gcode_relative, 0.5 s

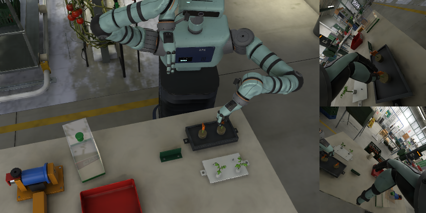R 444 -144 345, 0 0 -100, 100 0 0, 81, tips 13 -10 103, 18 89 104, 3 90 105. L 528 76 88, 0 0 -100, -48 88 0, 6, tips 12 -30 105, 17 -48 105, 3 -51 106. Camera 1305 -227 1110, -65 3 -76, 5 100 0

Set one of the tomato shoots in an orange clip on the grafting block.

T2 G91 G1 X-0.5 Y-0.2 Z29.8 A0.0 B0.0 C0.0 S21.4
T2 M100 (thumb) 0.5 3.6 0.0
T2 M100 (index) 0.0 -3.7 0.0
T2 M100 (middle) 1.0 -1.9 -0.5
